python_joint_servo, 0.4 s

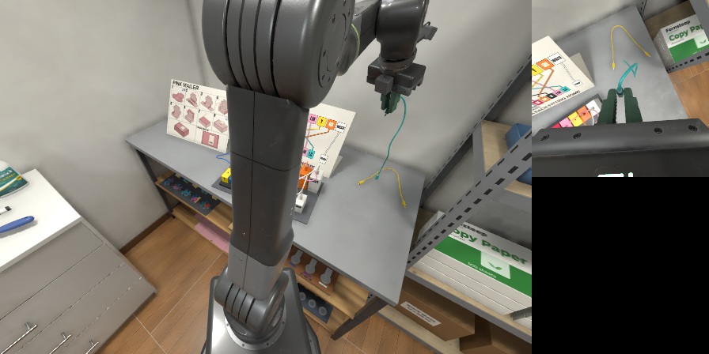R joints 38 17 69 -11 71 25, 407 -408 416, 19 -38 -91, -88 -47 1, 11. Torso joints 427. Base. Head -7 44. Camera -88 -11 672, 71 -8 -70, -12 -99 0
arm.servo_j([0.669, 0.295, 1.213, -0.191, 1.239, 0.439])
arm.gripper.move(0.011)
torso.move(0.427)
base.move(0.000, 0.000, 0.000)
head.move(-0.120, 0.774)

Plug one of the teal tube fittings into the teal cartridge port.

arm.gripper.move(0.000)
